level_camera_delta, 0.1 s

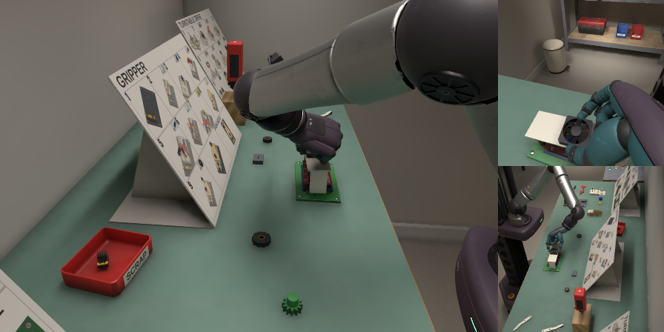R 141 330 709, 6 79 61, 100 -2 -8, 21, tips 14 22 124, 16 71 125, 7 45 63, -10 43 56, -22 41 51. Base. Camera 1259, 0 46 89, 100 -1 0

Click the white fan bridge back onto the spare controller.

R500505500500500500485t501516496i501484497m500500500r500499501l501499501 B500500500
